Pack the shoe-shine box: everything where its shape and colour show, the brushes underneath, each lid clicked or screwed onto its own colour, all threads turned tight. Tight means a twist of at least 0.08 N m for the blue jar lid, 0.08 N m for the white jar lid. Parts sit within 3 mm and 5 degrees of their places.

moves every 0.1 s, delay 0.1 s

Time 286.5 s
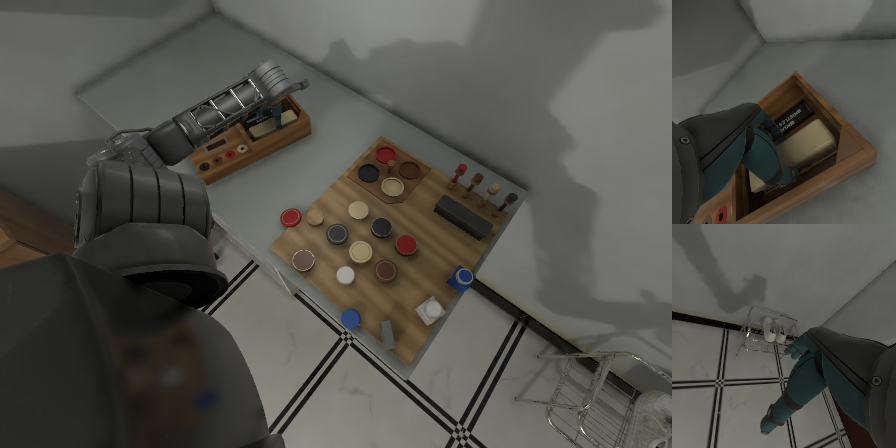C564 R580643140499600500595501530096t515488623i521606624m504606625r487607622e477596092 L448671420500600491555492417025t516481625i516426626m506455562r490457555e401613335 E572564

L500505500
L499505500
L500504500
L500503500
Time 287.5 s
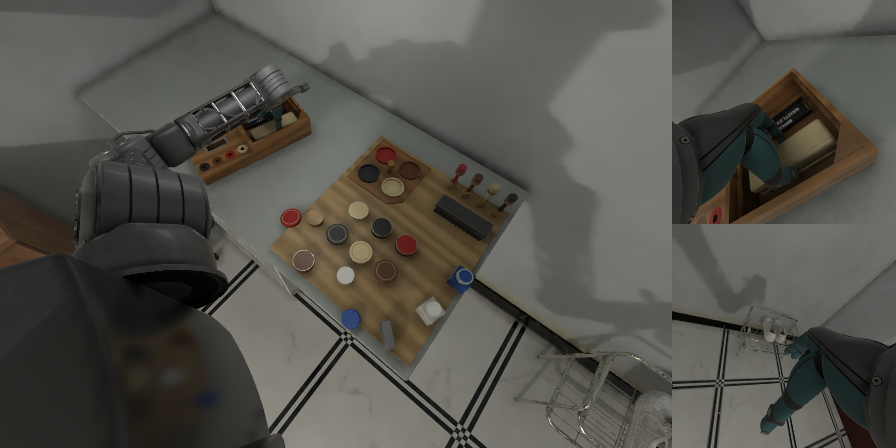C564 R580643140499600500595501530096t515488623i521606624m504606625r487607622e477596092 L448673420500600491555492417025t515481625i516426626m506455562r490457555e402613335 E572564

hold
L500500500
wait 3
Lt501485497i501515497
Lt500496499i500504499
Lt500501500i500499500
Lt500503500i500497500
Lt500505500i500495500m500500501r500500501
Lt500509500i500492500m500501505r500502505
Lt500506500i500494500m500501506r500503506
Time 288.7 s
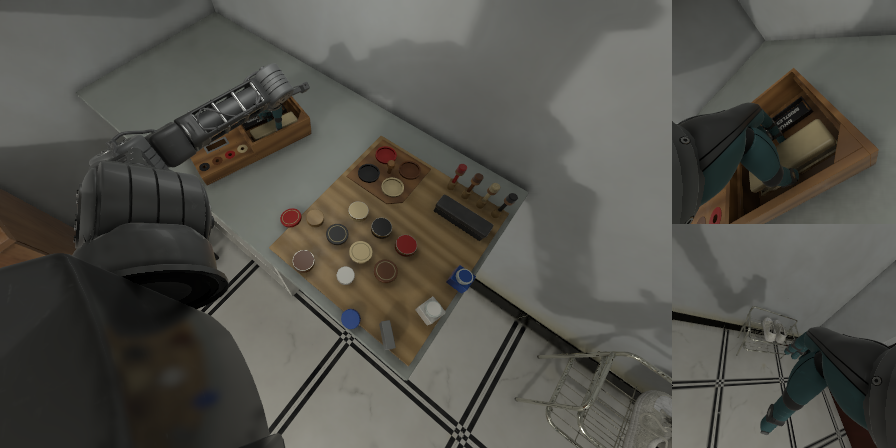C564 R580643140499600500595501530096t515488623i521606624m504606625r487607622e477596092 L448673421500600491555492417030t515484625i515423626m506455563r490457555e402613335 E572564

Lt500503500i500497500m500500506r500503507
L500497500m500500506r500501506
L501487499i500501500m500501505
L504476497m500501504
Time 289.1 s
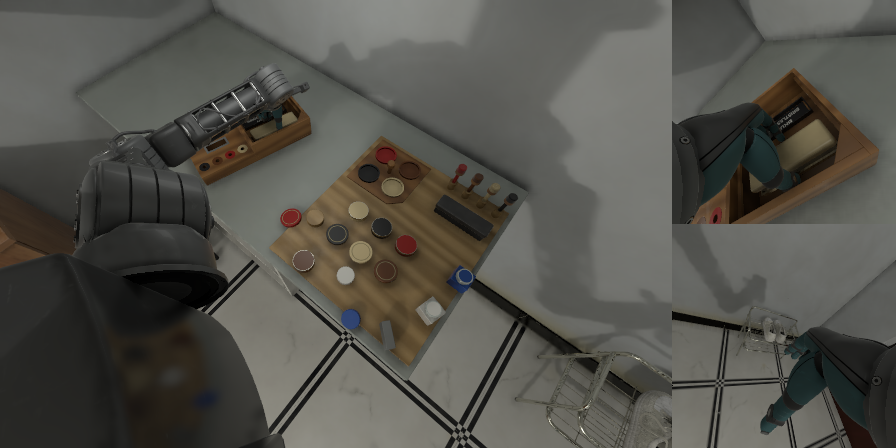C564 R580643140499600500595501530096t515488623i521606624m504606625r487607622e477596092 L448673421500600491555492417037t515489625i515417626m506455570r490460563e402613335 E572564

L513468492500501499500r500500501
L524467486501503499500r500500501
L536477479501504500500t500501500m500500501e503497506
L544489474501505500500e508498509
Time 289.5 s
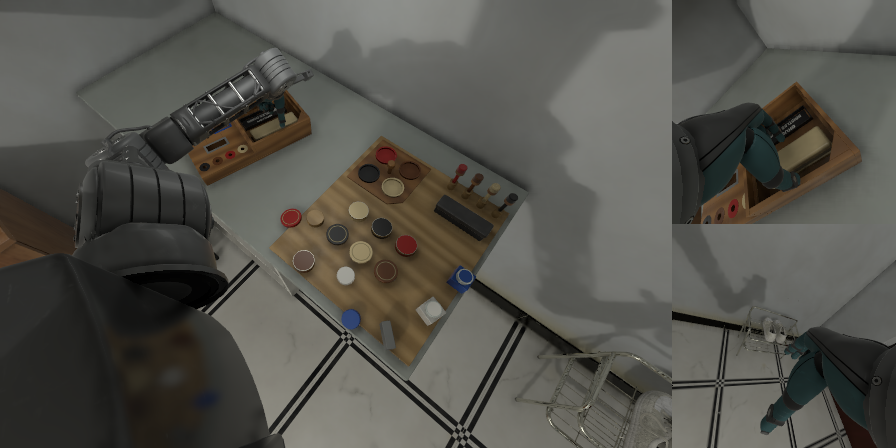C564 R580643140499600500595501530096t515488623i521606624m504606625r487607622e477596092 L454661417501600492554492416037t515489625i515418626m506456574r490460566e401612335 E572564

L547496473501505500500e511500510
L546499473501506499500e514501510
L546500473501507499500e515501511
L546500472500507499500e518501512
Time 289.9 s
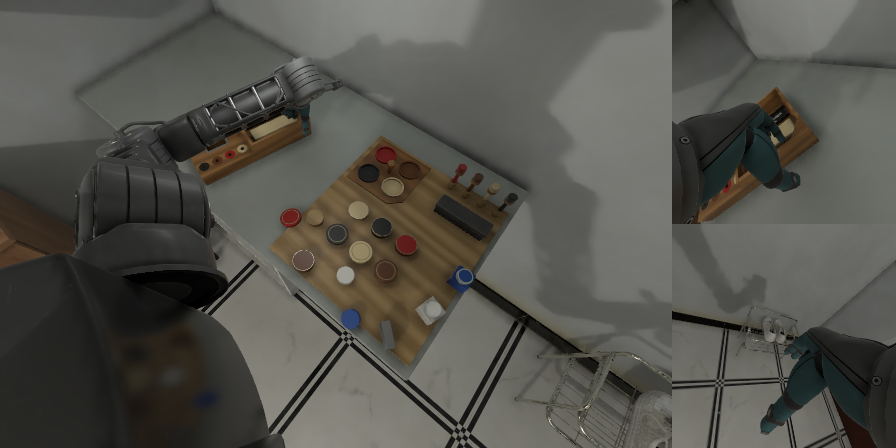C564 R580643140499600500595501530096t515488623i521606624m504606625r487607622e477596092 L475657404501600494546494411037t515489625i515418626m506456574r490460566e407612340 E572564

L547500472500508499500e520500513
L547500472501509499500e521500513
L546500473501510499500e523500513
L546499473501510499500e526501513
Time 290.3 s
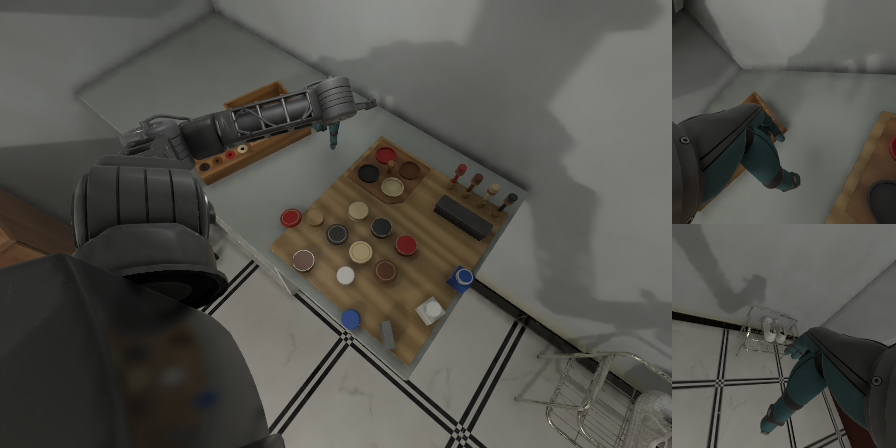C564 R580643140499600500595501530096t515488623i521606624m504606625r487607622e477596092 L493658394501600495536495407037t515489625i515418626m506456574r490460566e414612345 E572564

L547499473501511499500
L547500472501512499500
L546500472501513499500
L546500472501514499500
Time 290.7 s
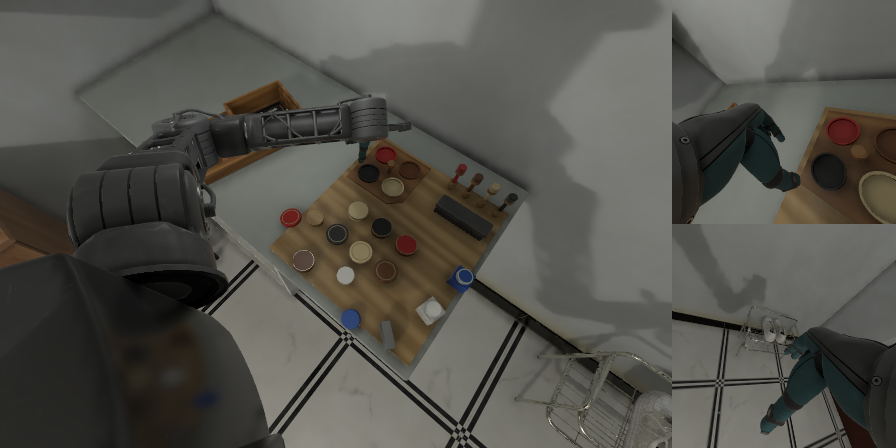C564 R580643140499600500595501530096t515488623i521606624m504606625r487607622e477596092 L512657382501600497521497402037t515489625i515418626m506456574r490460566e426613349 E572564

L547500472501515499500
L547500472501516499500
L546500472501516499500
L546500472501517499500
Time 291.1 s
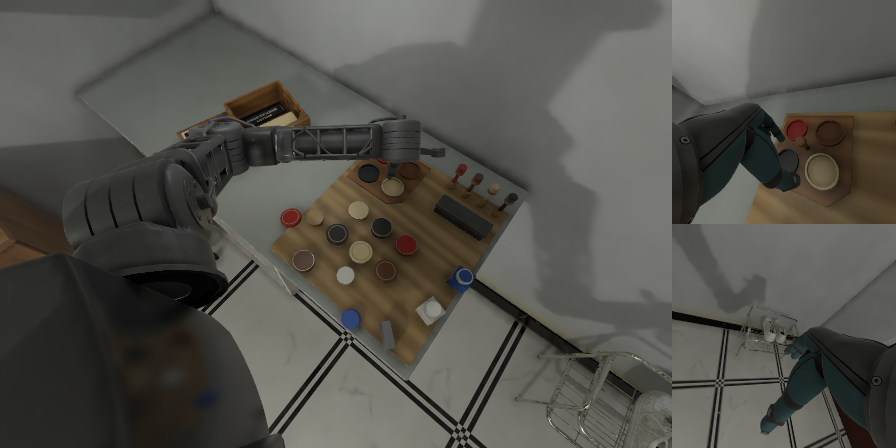C564 R580643140499600500595501530096t515488623i521606624m504606625r487607622e477596092 L532657370501600499499499400037t515489625i515418626m506456574r490460566e440618349 E572564

L546500473501518499500
L545500473501518499500
L543500474501518500500
L542500475502519500500e529501494
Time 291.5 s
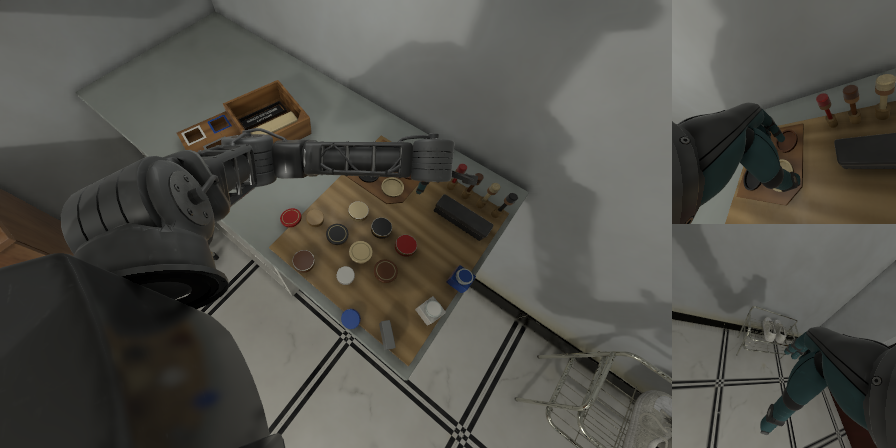C564 R580643140499600500595501530096t515488623i521606624m504606625r487607622e477596092 L552657358502600500473500404037t515489625i515418626m506456574r490460566e454622346 E572564

L542500475502519499500e527500494
L540501476501518499500
L537506477501517500500
L533511480501515500500
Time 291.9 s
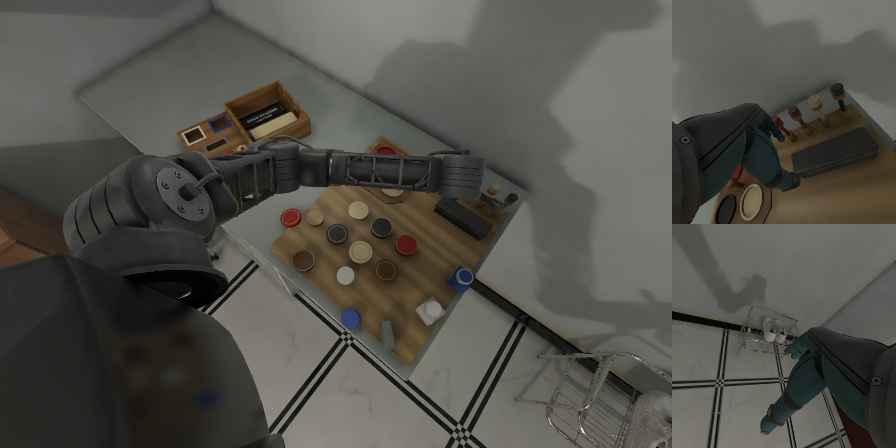C564 R580643140499600500595501530096t515488623i521606624m504606625r487607622e477596092 L570658348502600502448503415037t515489625i515418626m506456574r490460566e466622342 E572564

L521517487500510499500
L509519495500504499500
L501513499
hold
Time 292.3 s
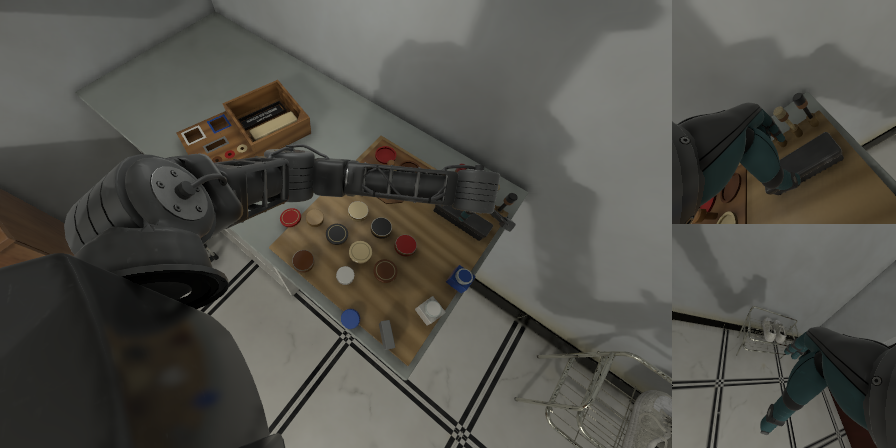C564 R580643140499600500595501530096t515488623i521606624m504606625r487607622e477596092 L579664342502600503436503424037t515489625i515418626m506456574r490460566e472624339 E572564

L500500500500500500500
hold
L500502501i500499500
L500511502
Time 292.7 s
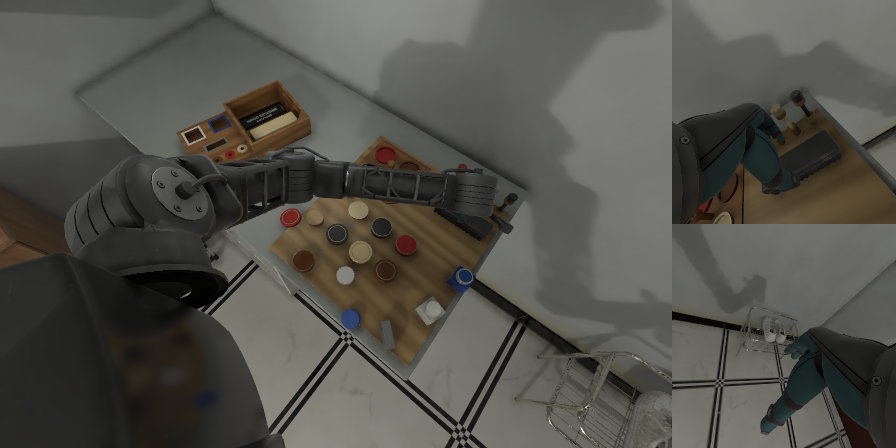C564 R580643140499600500595501530096t515488623i521606624m504606625r487607622e477596092 L579665342502600503436503424037t515489625i515418626m506456574r490460566e472624338 E572564

L501519502499500500500
L501520500
L500516500
L500509500
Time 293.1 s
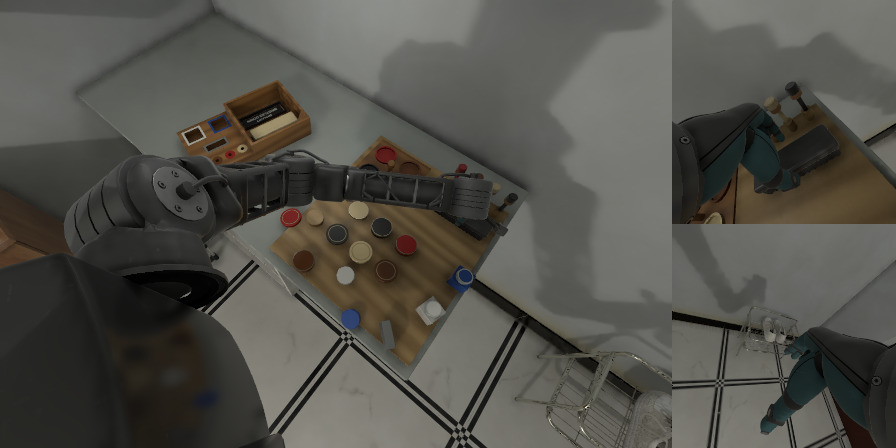C564 R580643140499600500595501530096t515488623i521606624m504606625r487607622e477596092 L580671342502600502436503424037t515489625i515417626m506456574r490460566e472625337 E572564

L500503500
hold
hold
Lt500496500i500505500
hold
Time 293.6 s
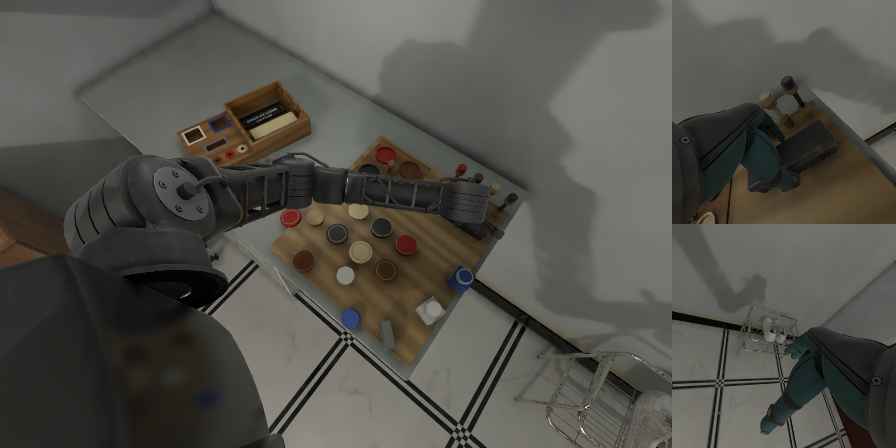C564 R580643140499600500595501530096t515488623i521606624m504606625r487607622e477596092 L580674342502600502436503424037t515489625i515417626m506456574r490460566e472626336 E572564

Lt500496500
Lt500496500i500505500
Lt500496500i500505500
Lt500496500i500505500
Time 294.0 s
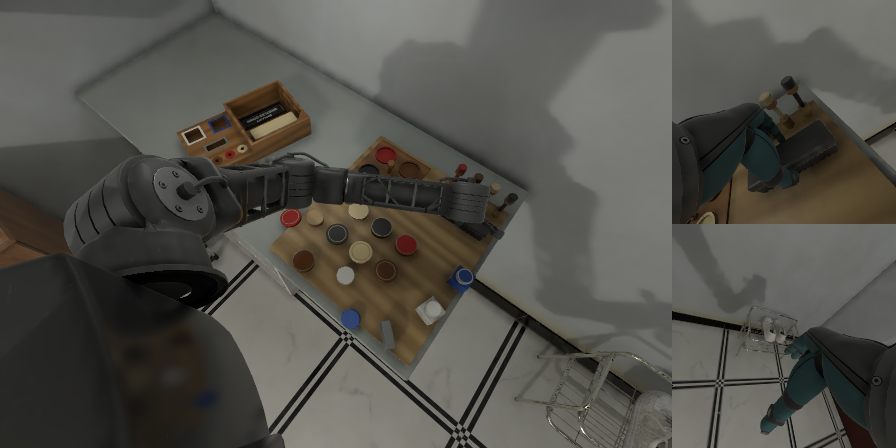C564 R580643140499600500595501530096t515488623i521606624m504606625r487607622e477596092 L580674342502600502436503424030t515484625i515422626m506456574r490460566e472626336 E572564

Lt500496500i500502500
Lt500495499i500505499
Lt500488498i501513498m500500497r500500497
Lt501481496i502520495
L500497500t501481496i502520495m500500497r500500497
L499484501t502479495i503521494m500500497r500500497
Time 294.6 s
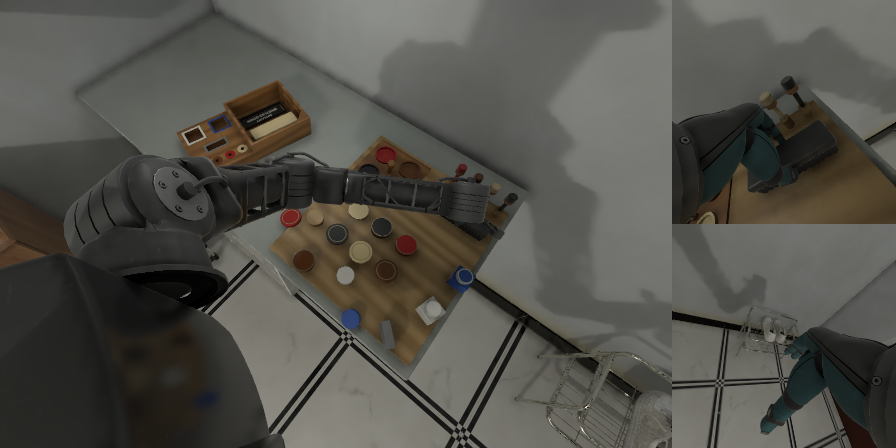C564 R580643140499600500595501530096t515488623i521606624m504606625r487607622e477596092 L580674342502600502436503424025t515481624i515426625m506456572r490460564e472626336 E572564

L497470503500498499500i503521495m500500497r500500497e499491509
L491459507500495500500m500500497e497489513
L482455512500493500500m500500497r500500497e493489514
L472460519500489500500e485491515
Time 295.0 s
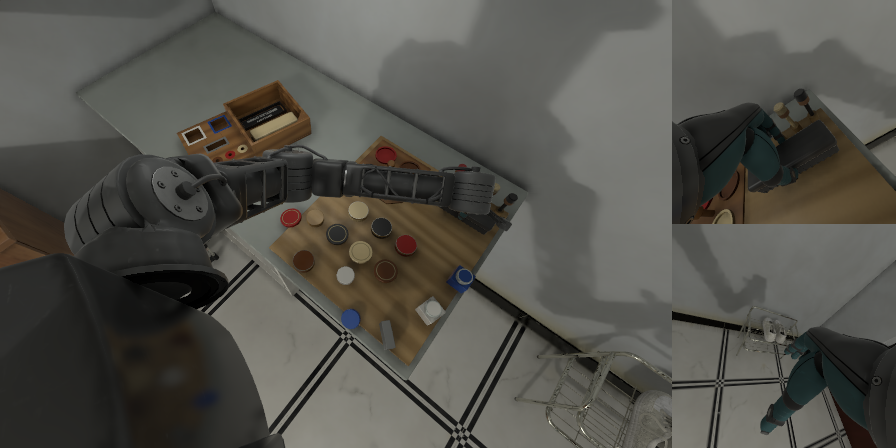C564 R580643140499600500595501530096t515488623i521606624m504606625r487607622e477597092 L578663344503600502438503421025t515481624i516427625m506456569r490460561e471623340 E572564

L463470525500485500500m500500497r500499497e479491515
L457482529499482501500e473493514
L454490530499481501500m500500497e470493513
L453497531500481501500m500499498r500499499
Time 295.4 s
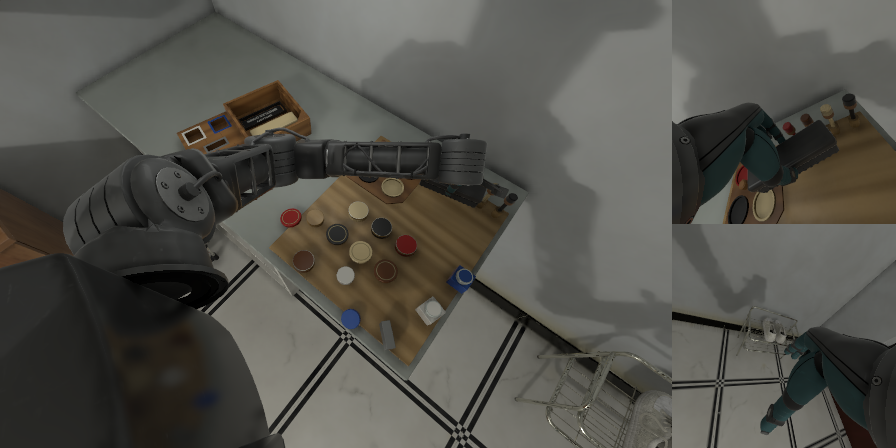C564 R580643140499600500595501530096t515488623i521606624m504606625r487607622e477596092 L563649353503600502455503411024t515481624i516427625m506456565r490459557e462620346 E572564

L453500532500482500500
L453500532499483500500
L453500531500483501500m500499499r500499499
L453500531500484501500
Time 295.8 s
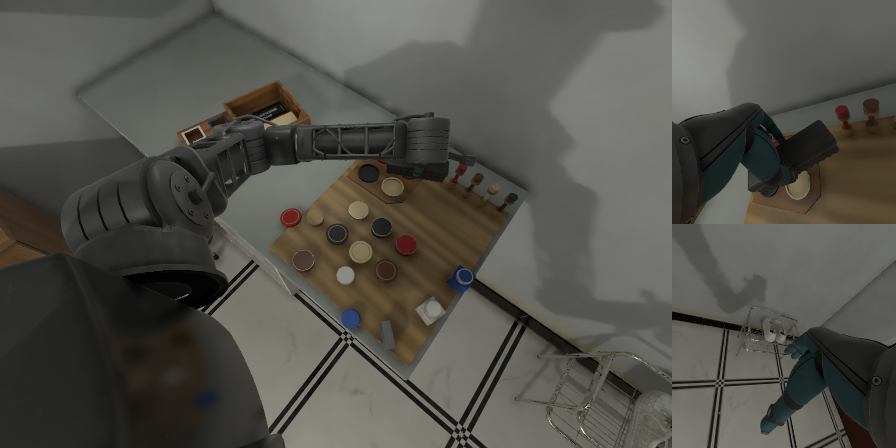C564 R580643140499600500595501530096t515488623i521606624m504606625r487607622e477596092 L543648367502600502481502402025t515481624i516427625m506455563r490458556e447616351 E572564

L453500531500485501500e465483507
L453500532500485501500e465481506
L453500532500486500500
L453500532500487500500
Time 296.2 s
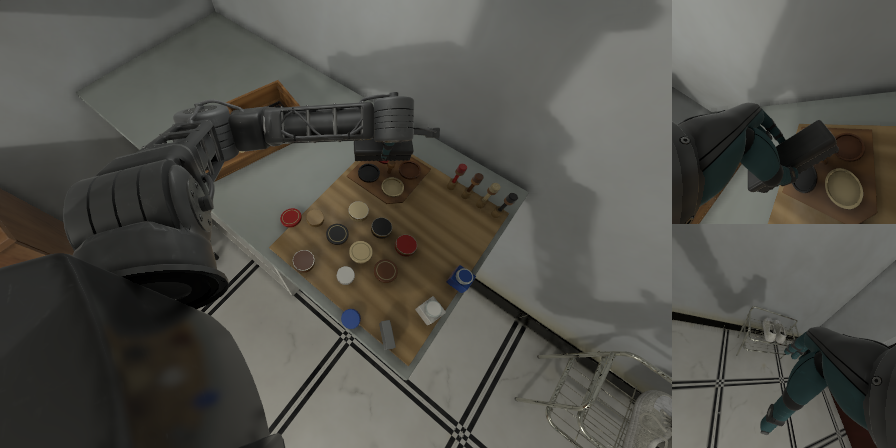C564 R580643140499600500595501530096t515488623i521606624m504606625r487607622e477596092 L523648380501600502504502400025t515481624i516427625m506455563r490457556e432610353 E572564

L453500531500487501500
L453500531500488501500
L453500532500489501500
L453500532501489501500
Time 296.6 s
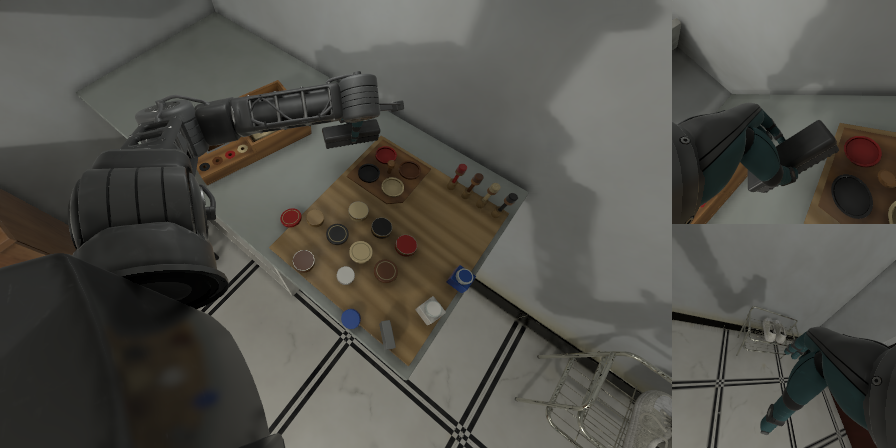C564 R580643140499600500595501530096t515488623i521606624m504606625r487607622e477596092 L503648394501600502522502403025t515481624i516427625m506454563r490457556e419607350 E572564

L453500531501490501500
L453500531501491500500e480501487
L453500531500491500500
L453499532500492501500
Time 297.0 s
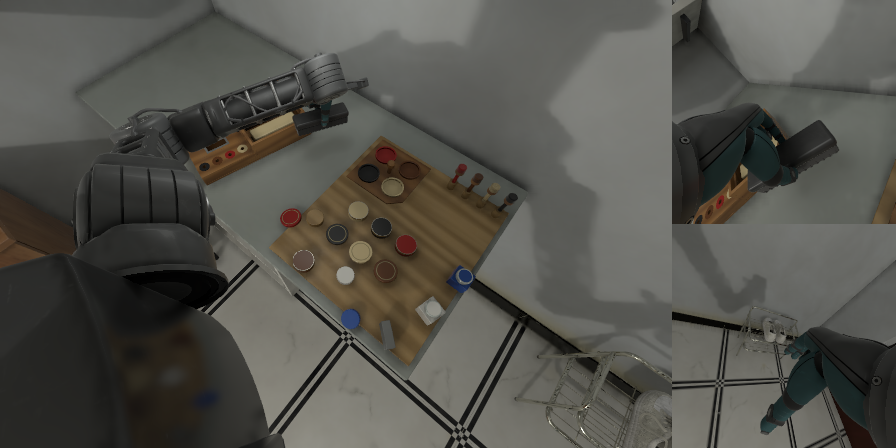C564 R580643140499600500595501530096t515488623i521606624m504606625r487607622e477596092 L483649407500600502536502407025t515481624i516427625m506454563r490457556e409609344 E572564

L453500531501493501500
L453500531501494501500e488499492
L453500531500494501500e490497494
L453499532501495500500e492496496
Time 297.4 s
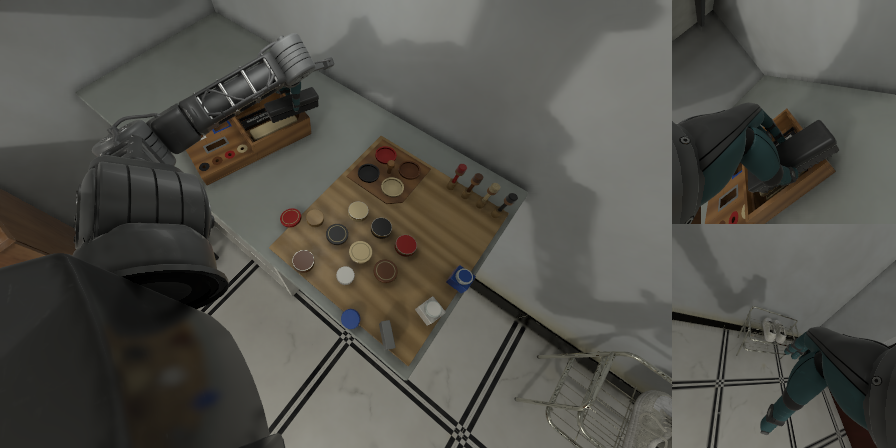C564 R580643140499600500595501530096t515488623i521606624m504606625r487607622e477597092 L463649421499600502546502411025t515481624i516427625m506454563r490457556e403609340 E572564

L454500531501495500500
L456505528500495501500
L463510525500496501500
L477517516
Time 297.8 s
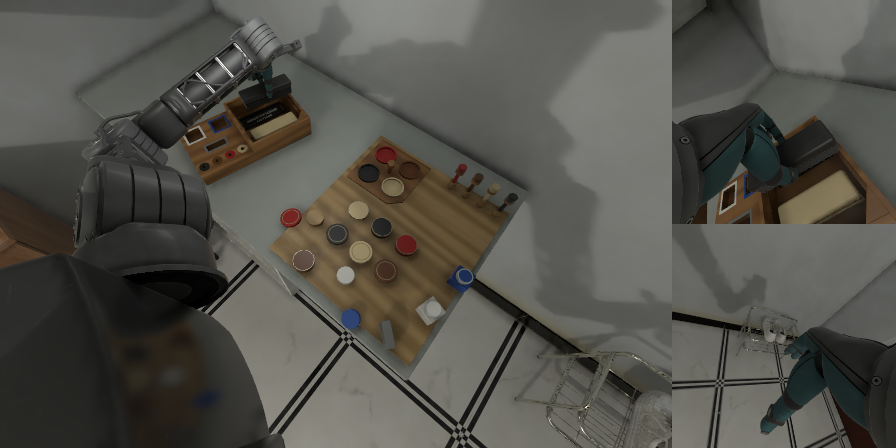C564 R580643140499600500595501530096t515488623i521606624m504606625r487607622e477596092 L443649434499600502553502415025t515481624i516427625m506454563r490457556e401608339 E572564

L489519507501499500500
L497513501
L500504500
hold
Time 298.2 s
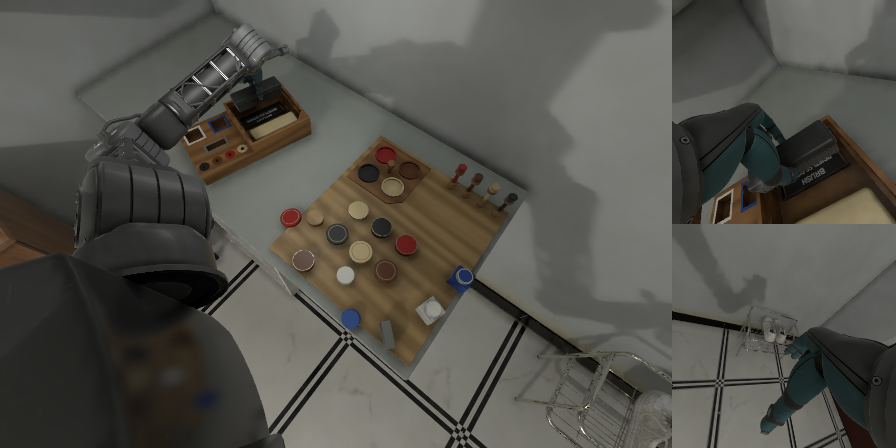C564 R580643140499600500595501530096t515488623i521606624m504606625r487607622e477596092 L436656438498600502555503416025t515481624i516427625m506454563r490457556e402609338 E572564

hold
L500509501500499502500e501498503
L500519501500498503500e504499504
L500524501e505502502
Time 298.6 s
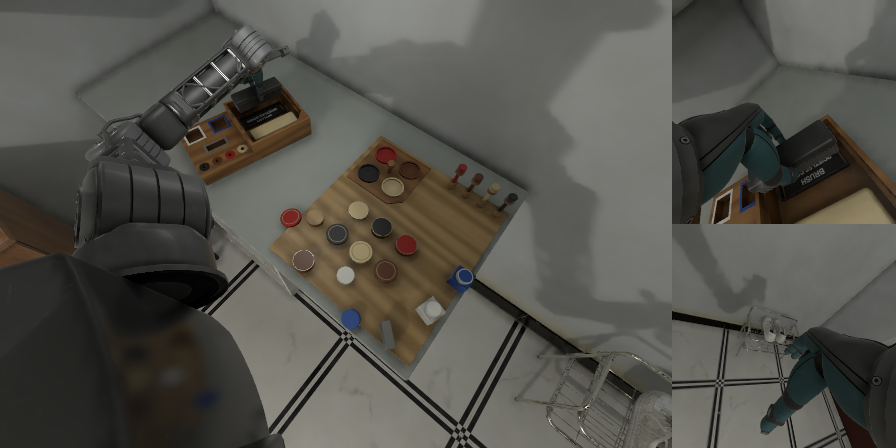C564 R580643140499600500595501530096t515488623i521606624m504606625r487607622e477596092 L436657439497600502555503417025t515481624i516427625m506454563r490457556e402609339 E572564

L500524500
L500520500
L500514500
L500507500
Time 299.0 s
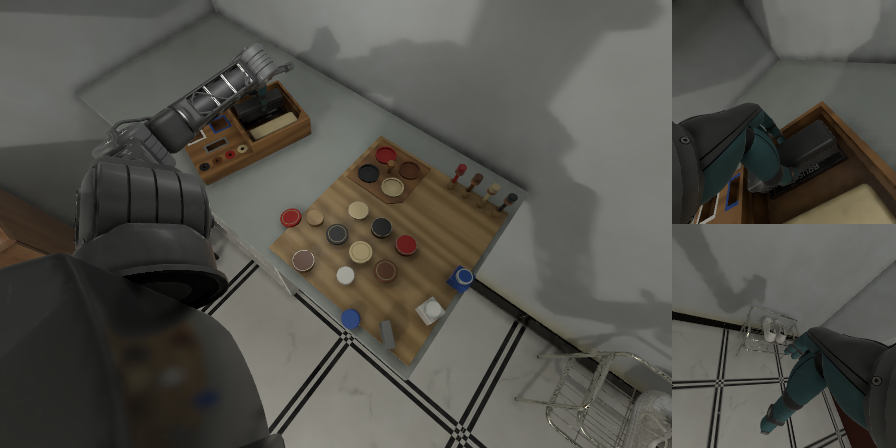C564 R580643140499600500595501530096t515488623i521606624m504606625r487607622e477596092 L436667439496600502556504417025t515481624i516427625m506454563r490457556e404610339 E572564

L500502500
hold
hold
hold
L500501500500499502500
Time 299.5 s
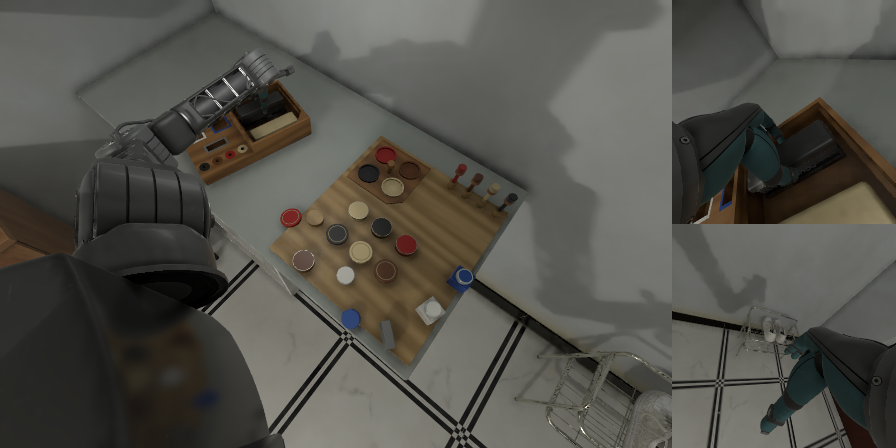C564 R580643140499600500595501530096t515488623i521606624m504606625r487607622e477596092 L436669439496600502556504417025t515481624i516427625m506454563r490457556e405611339 E572564

L499503501501499503500
L500505501501499503500
L500505500
L500505500
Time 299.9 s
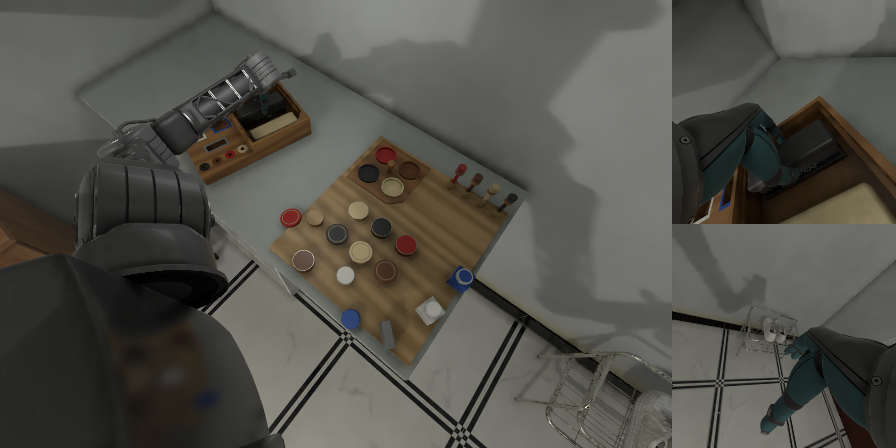C564 R580643140499600500595501530096t515488623i521606624m504606625r487607622e477596092 L436671439492600503557507418025t515481624i516427625m506454563r490457556e406611340 E572564

L500505500t503479496i502521495
L500507499
L500500499
hold
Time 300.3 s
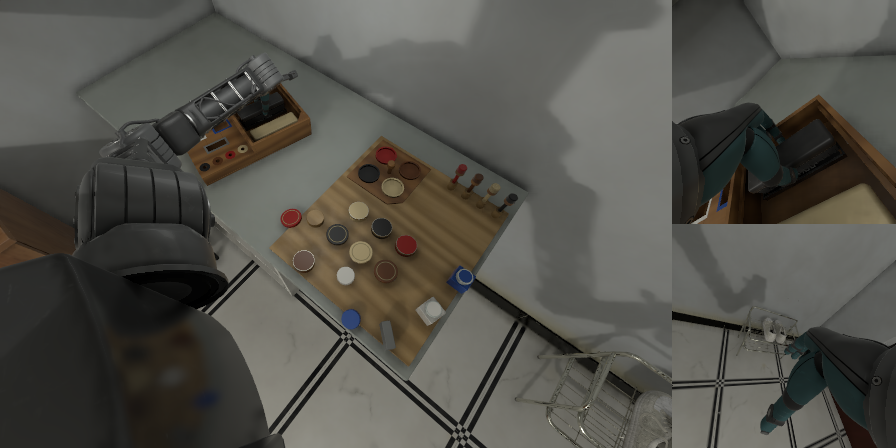C564 R580643140499600500595501530096t515488623i521606624m504606625r487607622e477596092 L436671439492600504557508418026t515481624i515427625m506454563r490457556e406611340 E572564

hold
hold
hold
hold
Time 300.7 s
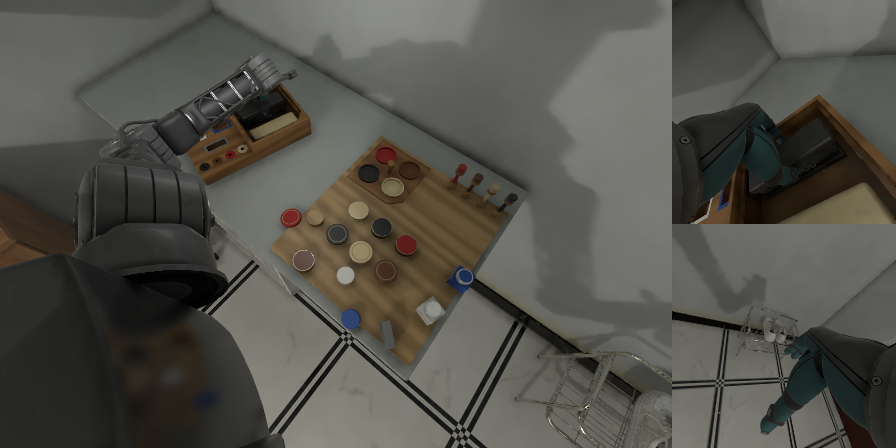C564 R580643140499600500595501530096t515488623i521606624m504606625r487607622e477596092 L436671439492600503557507418026t516481625i515427625m506454563r490457556e406611340 E572564

L500498500
L500497500
hold
hold
hold
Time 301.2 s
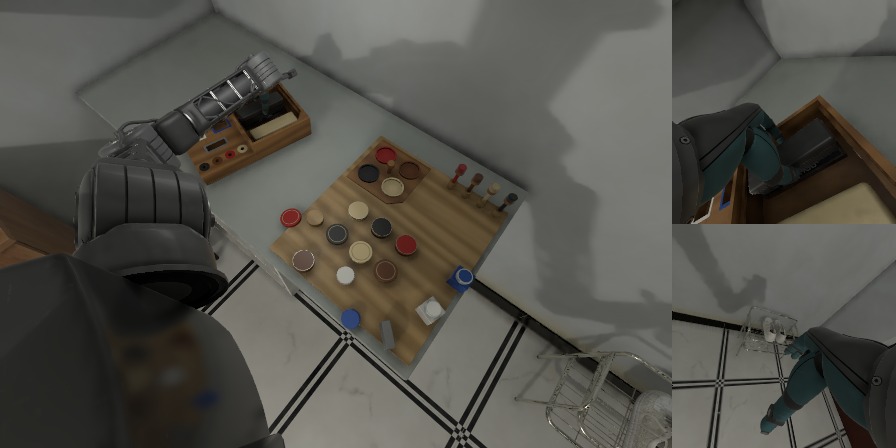C564 R580643140499600500595501530096t515488623i521606624m504606625r487607622e477596092 L436670439492600503557507418026t517481625i515427625m506454563r490457556e406611340 E572564

L500499500501501501500
L500500500502503502500t500479495
L500502500502503502500
L500503500502502502500
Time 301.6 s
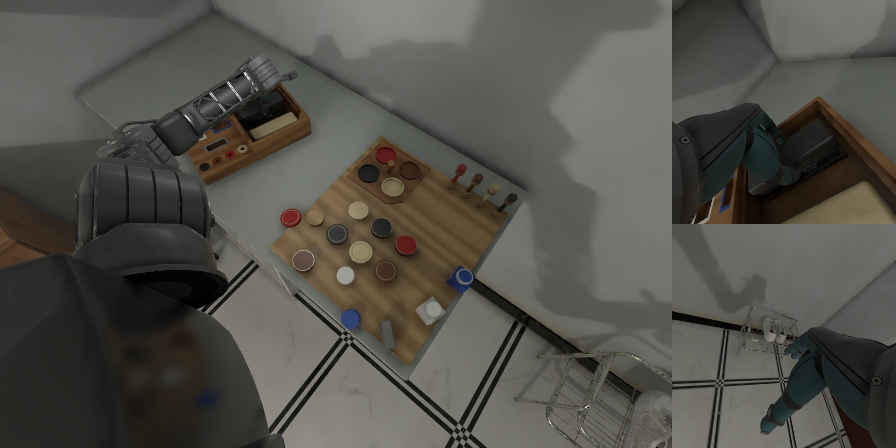C564 R580643140499600500595501530096t515488623i521606624m504606625r487607622e477596092 L436670439490599505555510417026t516481625i515427625m506454563r490457556e405611339 E572564

L500504500
L500505500
L500506500
L500507500
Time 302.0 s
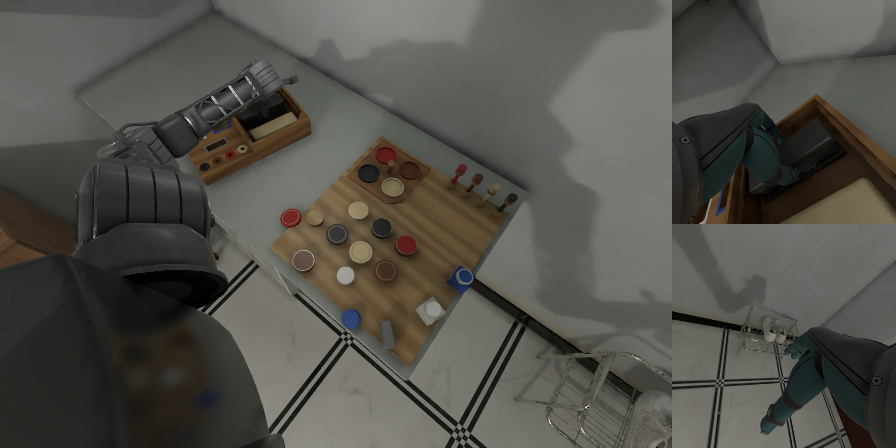C564 R580643140499600500595501530096t515488623i521606624m504606625r487607622e477596092 L436672439489599507553512416026t516481624i515427625m506454563r490457556e405612339 E572564

L499507500
L499506500
L500503501
hold
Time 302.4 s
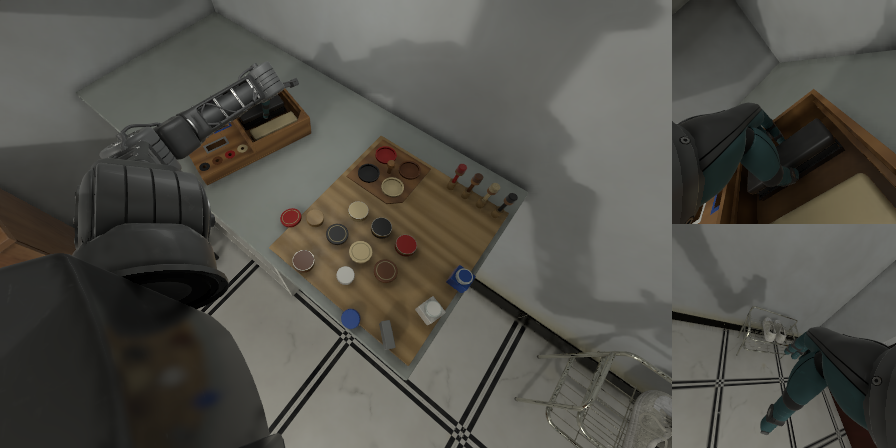C564 R580643140499600500595501530096t515488623i521606624m504606625r487607622e477596092 L436674439489599507554512416026t515482624i515428625m506454563r490457556e406612339 E572564

hold
L500500500
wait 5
Lt501489498i501510498
Lt499500500i500501500
Lt500502500i500498500
Lt500504500i500496500
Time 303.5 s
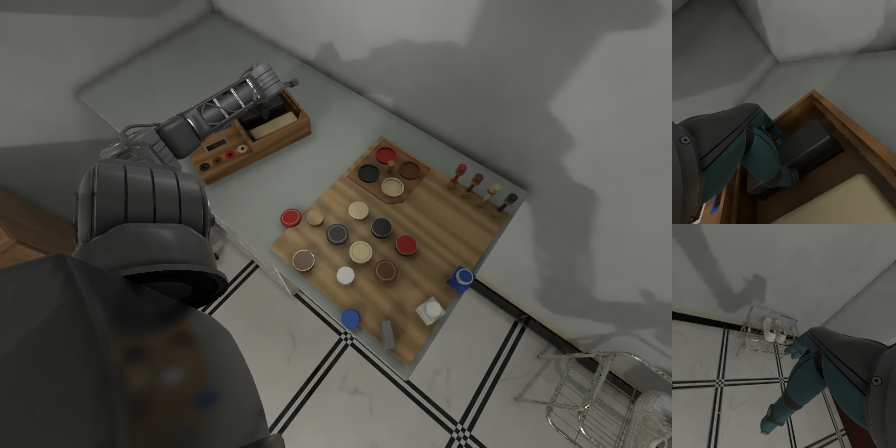C564 R580643140499600500595501530096t515488623i521606624m504606625r487607622e477596092 L436674439489599507554511416028t515483624i515427625m506454563r490457556e406612339 E572564

Lt500507500i500491500m500501503r500501502
Lt500507500i500491500m500501506r500501505
Lt500503500i500494500r500501506
Li500498500m500500506r500501505
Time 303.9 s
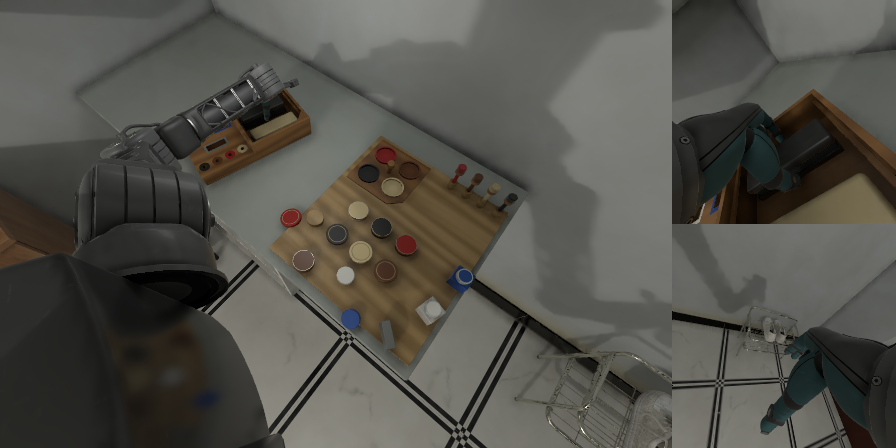C564 R580643140499600500595501530096t515488623i521606624m504606625r487607622e477596092 L436674439489599507554511416038t515490624i515419625m506456567r490458559e406612339 E572564

L499492501t500498500m500500505r500501505
L500479501m500501505r500501504
L505466497500499500500
L515459492r500500502
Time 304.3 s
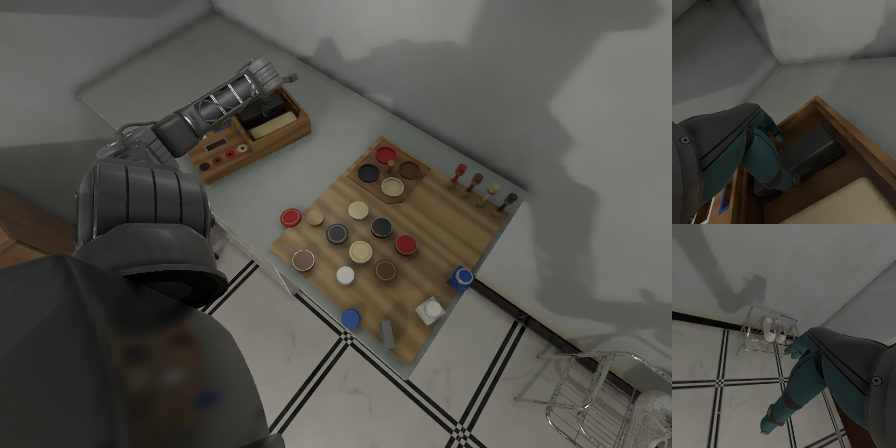C564 R580643140499600500595501530096t515488623i521606624m504606625r487607622e477596092 L436668439489599507554512416037t515489624i515418625m506456573r490460565e405612339 E572564

L527464485499498499500m500500501e500494504
L539476478499496498500e506497507
L546488474499497498500
L548496472
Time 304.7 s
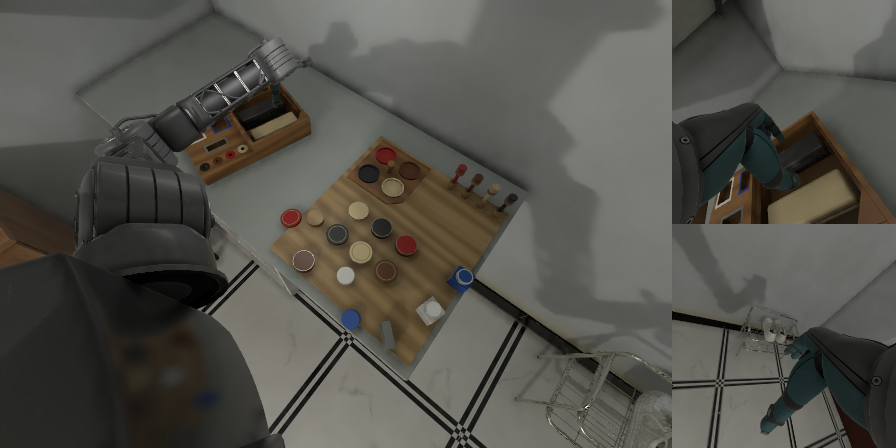C564 R580644140499600500595501530096t515488623i521606624m504606625r487607622e477596092 L449656432491599506557510419037t515489624i515418625m506457574r490459566e405610340 E572564

L548499472499501499500
L549501472498504498500e514502508
L549501472498508498500
L548500472498511499500
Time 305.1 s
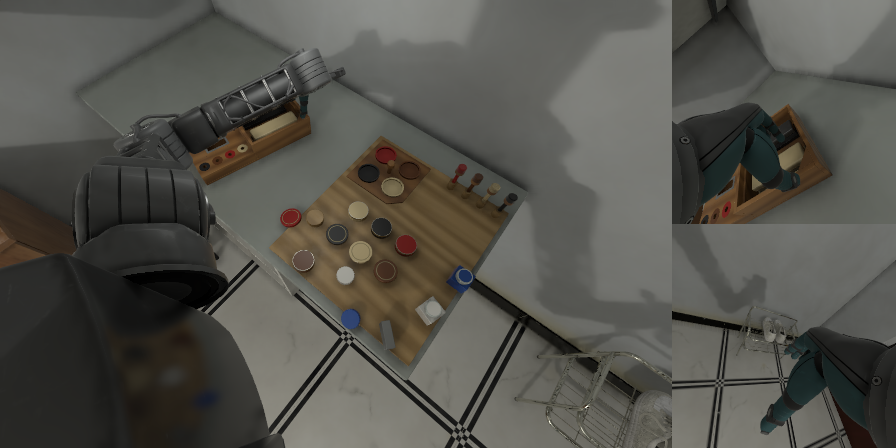C564 R580643140499600500595501530096t515488623i521606624m504606625r487607622e477596092 L470655419493600505554508416037t515489624i515418625m506456574r490459566e411612343 E572564

L548500473497514499500
L548500473497517499500e512498508
L545500474498518499500e510496508
L541500476498519499500e508497506
